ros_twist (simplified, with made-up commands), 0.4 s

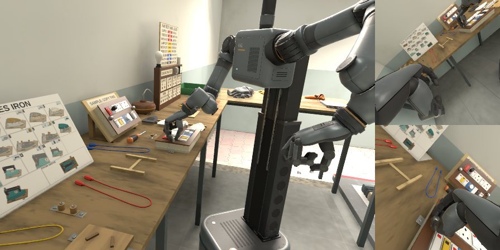R 474 -11 66, 0 0 -100, 85 -52 0, 10, tips 17 31 123, 24 57 124, 6 58 124, -13 42 56. L 350 609 200, 0 -1 -100, -77 64 0, 11, tips 17 -27 108, 26 -66 109, 6 -44 75, -13 -40 67. Base. Camera 818 999 463, -36 -88 -30, -93 36 6

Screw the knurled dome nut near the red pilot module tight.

right_twist: {linear: {x: 0.003, y: 0.001, z: 0.004}, angular: {x: 0.00, y: -0.01, z: 0.11}}
right_gripper: {position: 0.004}
right_thumb: {thumb_x: -0.007, thumb_y: -0.064, thumb_z: 0.026}
right_index: {index_x: 0.002, index_y: 0.032, index_z: 0.012}
right_middle: {middle_x: 0.000, middle_y: 0.031, middle_z: 0.014}
right_ring: {ring_x: 0.000, ring_y: 0.000, ring_z: 0.000}
left_twist: {linear: {x: 0.000, y: 0.000, z: 0.000}, angular: {x: 0.00, y: 0.00, z: 0.00}}
left_gripper: {position: 0.011}
left_thumb: {thumb_x: 0.000, thumb_y: 0.000, thumb_z: 0.000}
left_index: {index_x: 0.000, index_y: 0.000, index_z: 0.000}
left_middle: {middle_x: 0.000, middle_y: 0.000, middle_z: 0.000}
left_ring: {ring_x: 0.000, ring_y: 0.000, ring_z: 0.000}
cmd_vel: {linear: {x: 0.000, y: 0.000}, angular: {z: 0.000}}
